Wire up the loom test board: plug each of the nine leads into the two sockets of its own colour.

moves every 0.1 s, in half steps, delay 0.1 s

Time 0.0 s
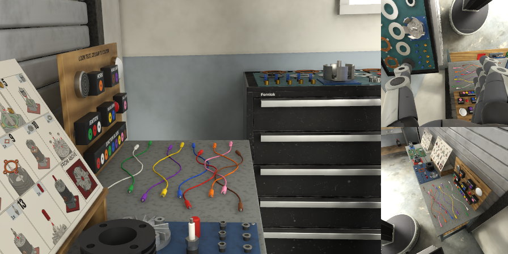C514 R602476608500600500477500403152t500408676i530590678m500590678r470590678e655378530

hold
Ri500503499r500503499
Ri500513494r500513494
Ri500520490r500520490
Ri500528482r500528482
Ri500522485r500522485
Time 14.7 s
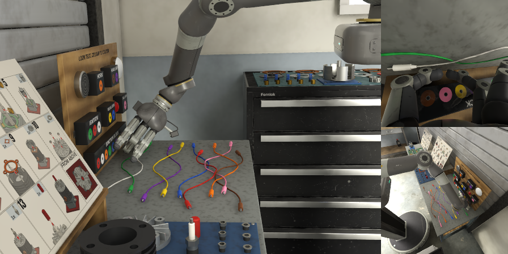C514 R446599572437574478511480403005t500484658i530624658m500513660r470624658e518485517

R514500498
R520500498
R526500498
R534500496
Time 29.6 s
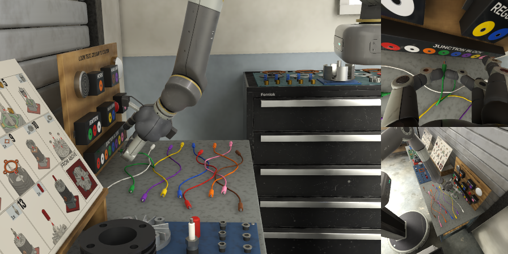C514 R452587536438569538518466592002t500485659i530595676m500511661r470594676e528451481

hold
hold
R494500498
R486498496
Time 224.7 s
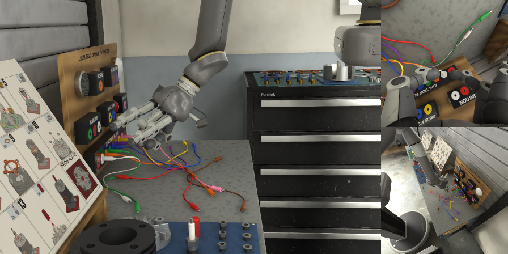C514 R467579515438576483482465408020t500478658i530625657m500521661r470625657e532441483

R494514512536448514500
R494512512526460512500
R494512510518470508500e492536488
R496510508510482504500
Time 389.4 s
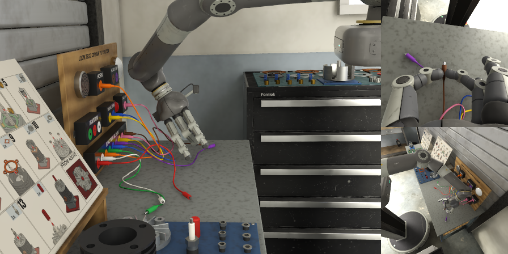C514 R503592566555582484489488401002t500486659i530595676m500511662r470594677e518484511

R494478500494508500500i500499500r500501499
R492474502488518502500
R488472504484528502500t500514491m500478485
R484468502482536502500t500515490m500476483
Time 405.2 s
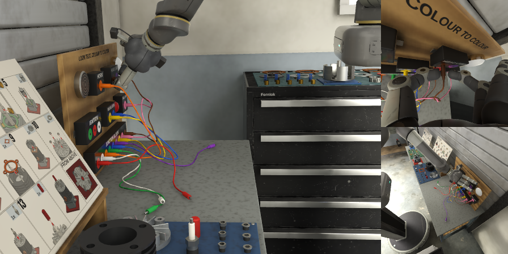C514 R449538559440557556519442579015t500479658i530622660m500517660r470620661e544440461

R531490458506484492500i500505496r500504496
R533508444512468484500i500505496
R533524438520452476500r500504497
R531530436524442472500i500501499r500503497e520490484
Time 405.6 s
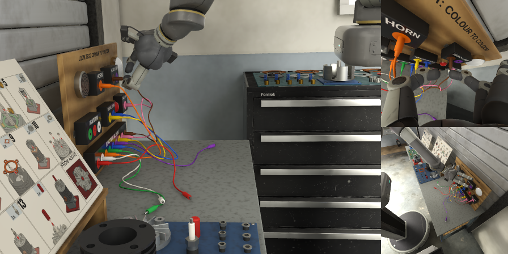C514 R456539547435559547494434575017t500479658i530625657m500519660r470621660e551435457

R531534436526436472500r500504496e514500484
R529534438528434474500r500502498e508508484
R527532444528432476500r500501499e502516486
R523530446530430478500e500524484
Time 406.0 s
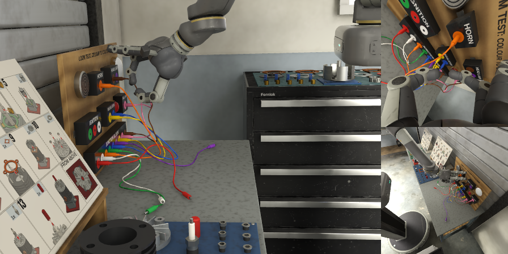C514 R462546533429565526449426544017t500479658i530624658m500519660r470625657e553438452

R523530448530430482500e496532484
R521530448530430486500e492538484
R519528450532428488500e490544484
R515528452532428492500e488548488
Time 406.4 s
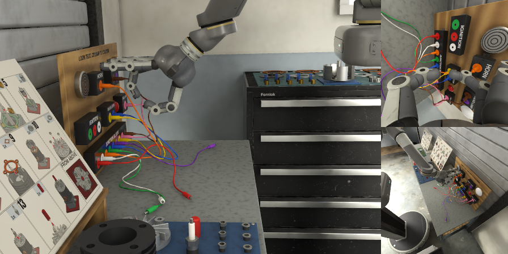C514 R467553521429570504430429491017t500479658i530624658m500519660r470625657e553446447

R513528452528428494500e484544494
R511526454522428496500e476538504
R509524458512432494500e462524528
R506524462502436492500e451516543
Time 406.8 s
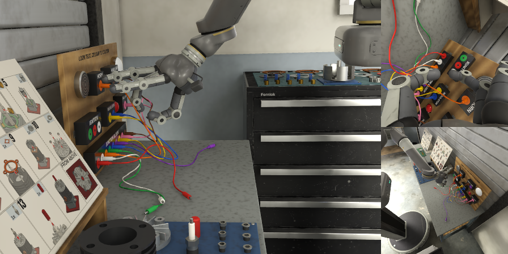C514 R470558510436574479445437444017t500479658i530624658m500519660r470625657e548454448

R504524464500436494500
R505526460500434498500
R503526456500432502500e457524543
R501526454502430506500e466538532
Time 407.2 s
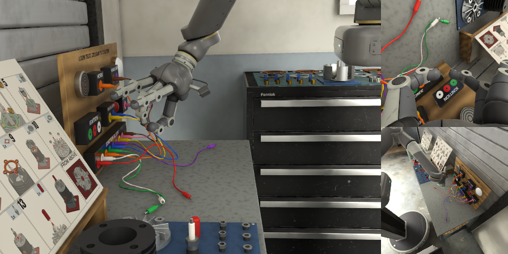C514 R472564500455576453478439423017t500479658i530624658m500519660r470625657e539459457

R501530450504428512500e472540526
R501532446504428518500e480548514
R501532442504428524500
R501534438506428530500
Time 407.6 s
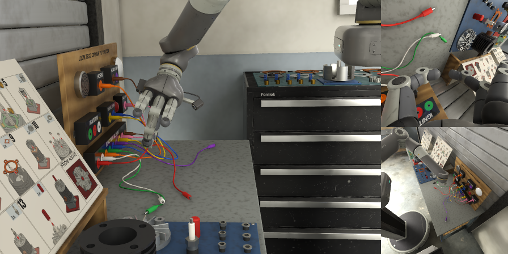C514 R472571487477574437531444423017t500479658i530624658m500519660r470625657e535469460

R501536436508432538500
R503534436511438542500e525554460
R505528442513450544500e539554445
R505524450513460542500
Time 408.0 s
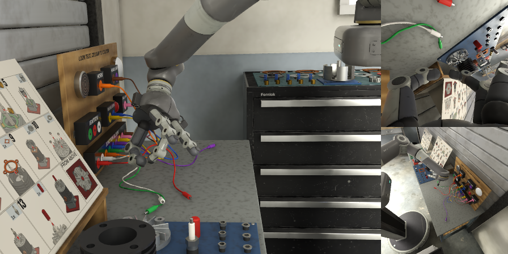C514 R473578474486574434577467446017t500479658i530624658m500519660r470625657e539481452

R503522458512468536500
R502518466508476526500
R500514478504486514500
R500508486
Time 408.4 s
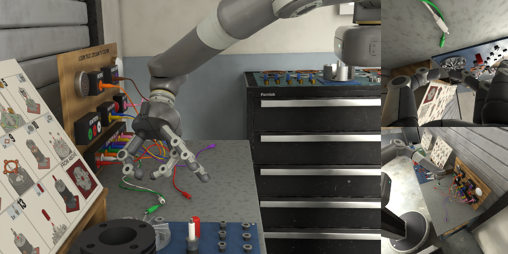C514 R473583466483575436591487461017t500479658i530624658m500519660r470625657e546487445

hold
R502500498500500500500
hold
hold
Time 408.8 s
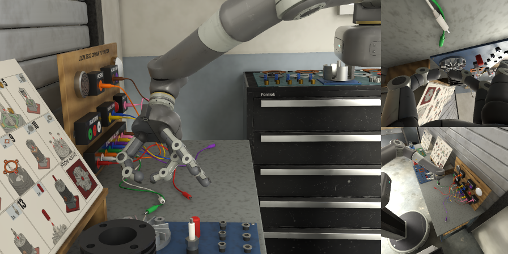C514 R474583465483575436591488461017t500479658i530624658m500519660r470625657e546488445

hold
hold
R498500502
hold
R500502502
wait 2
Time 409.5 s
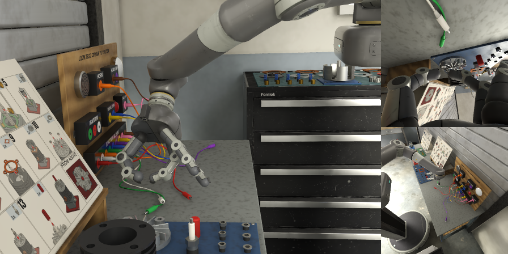C514 R473583465483575436591488461017t500479658i530624658m500519660r470625657e546488445

R504504506
R508510512
R514518524
R520526534e490524514
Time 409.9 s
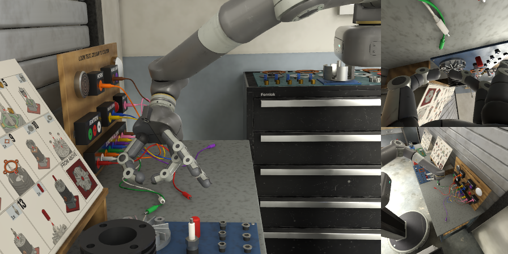C514 R475585467483575436591488461017t500479658i530624658m500519660r470625657e545489446

R522530538
R522532536
R516530528
R512530522
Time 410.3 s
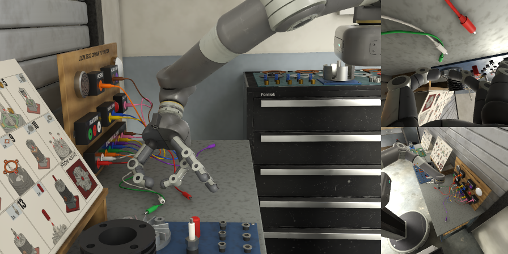C514 R479592475483575436591488461017t500479658i530624658m500519660r470625657e543494450

R508530514
R506528506
R502520502
R500512502
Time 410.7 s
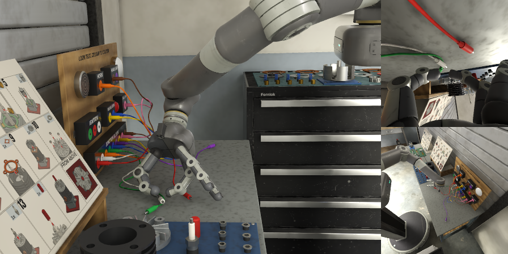C514 R481598477483575436591488461017t500479658i530624658m500519660r470625657e542498452

R494506502
R490502502
R484500504
R480500504e496510508
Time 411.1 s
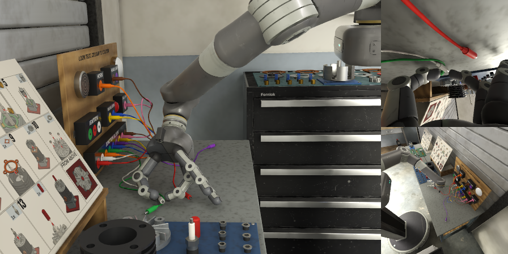C514 R479599478483575436591488461017t500479658i530624658m500519660r470625657e541498453

R482500504
R486498502
R494492502
R502484498
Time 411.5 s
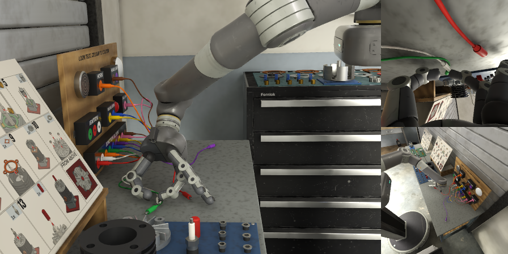C514 R475599478483575436591488461017t500479658i530624658m500519660r470625657e540499454

R502480482
R498480466
R497486458
R498494464
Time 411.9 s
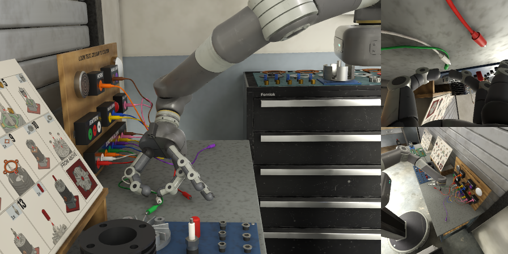C514 R475595473483575436591488461017t500479658i530624658m500519660r470625657e543496450

R502498478
hold
R500500500
hold
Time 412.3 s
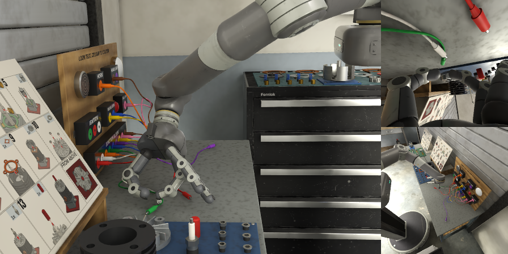C514 R476595470483575436591488461017t500479658i530624658m500519660r470625657e544495448

R500502500
R500508498e504512498
R500516498500502500500
R500520500
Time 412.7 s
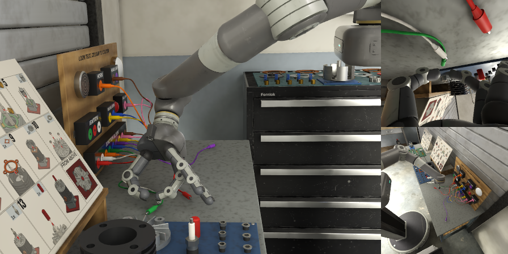C514 R475596469483575436591488460017t500479658i530624658m500519660r470625657e545497448

R500520500
R500516500
R500510500t500504500m500496500
Rt500505500m500495500
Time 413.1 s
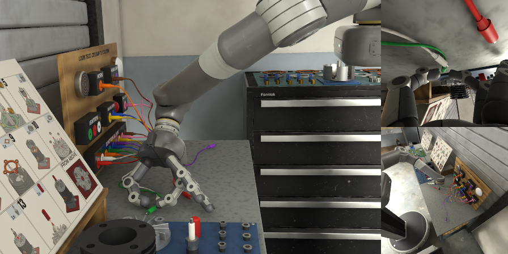C514 R475600469483575436591488460017t500479658i530624658m500519660r470625657e545499449

R500502502m500495500
Rt500504500m500495500
R500502500t500503500m500495500
R500504500t500503500m500495500
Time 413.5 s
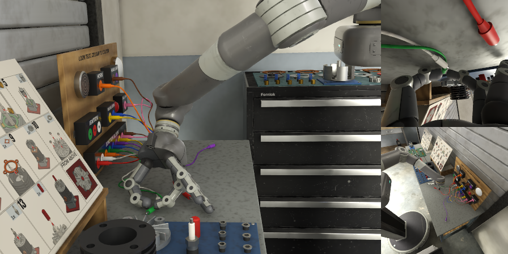C514 R475600469482575436591488460005t500484658i530624658m500513660r470625657e545500449

R502506500t500504500m500495500
Rt500500499i500501499m500499499
Rt500508495i500499501m500485491r500496503
Rt500516489i500496504m500473480r500493506
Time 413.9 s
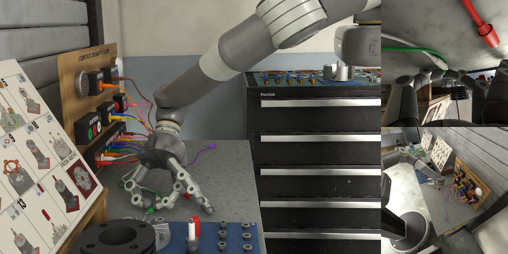C514 R475601469482575436591488460003t500485658i530623659m500512661r470624657e545500449

R500502500t500522484i500492506m500465471r500493506
Ri500491507r500492506
Rt500523483m500464470r500492506
R498500500i500492506r500492506
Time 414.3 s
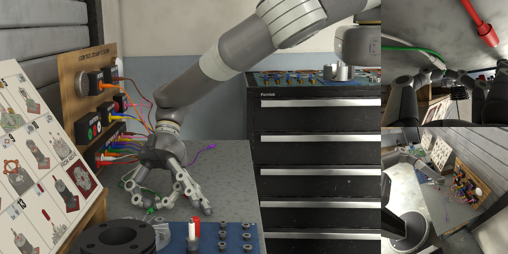C514 R476601469483575436591487460003t500485659i530619662m500511661r470615665e544500449

R500498500r500492505
R504494500t500524482i500492506r500492505
R510492498i500492506r500492505
R518492498i500492505r500492505
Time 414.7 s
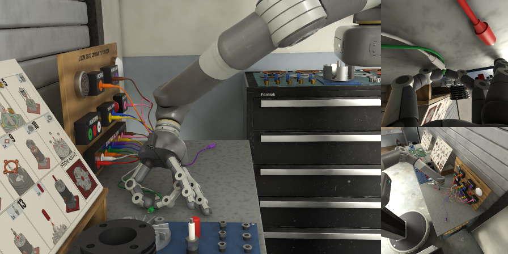C514 R477600469483575436591487460003t500485659i530613667m500511661r470605671e545499449

R524490498i500492505r500492504
R530486496i500492505r500494503e514492484
R532482496i500492505r500496502
R528476498r500496502
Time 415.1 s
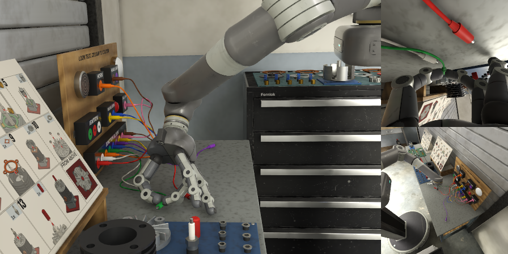C514 R483597469482575437591488460003t500485659i530604673m500511661r470598675e548496445

R522474498
R514482498
hold
hold
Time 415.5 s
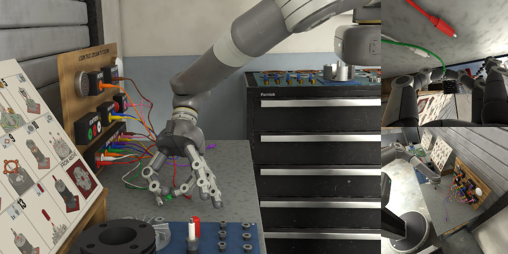C514 R486593468482575437591488460003t500485659i530600675m500511661r470595677e549493443

hold
R498492502
R498482504498502498500
R494468510494510490500
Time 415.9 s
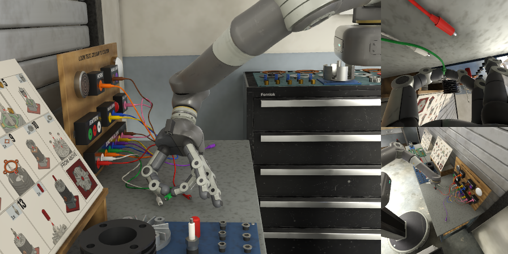C514 R486591469482575436591487460003t500485659i530600675m500511661r470595677e549491443

R486456518490520480500e472460524
R476450530486532476500
R468452538486542480500
R457456543492550488500
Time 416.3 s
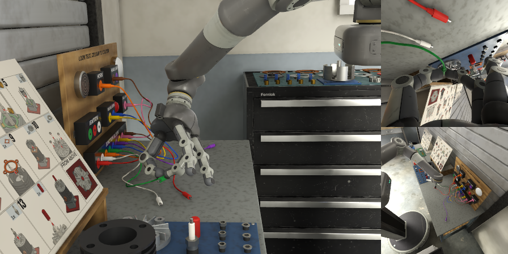C514 R481581474478572434576470442003t500485659i530600675m500511661r470595677e542480449

R451460545498556496500e508466492
R447464545500562500500e520476480
R443464545500566500500e528478472
R441464547500566500500e532482468
